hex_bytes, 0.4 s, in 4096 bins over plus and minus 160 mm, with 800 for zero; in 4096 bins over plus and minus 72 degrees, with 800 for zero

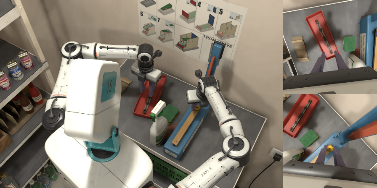R 216 1148 789, -3 97 25, 100 0 9, 26. L -16 1122 868, 0 100 0, 84 0 -55, 40. Camera 1253, -3 79 61, 100 4 0

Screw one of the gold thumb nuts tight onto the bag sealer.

8097EB80469E807D49DEF801801800800800800B02
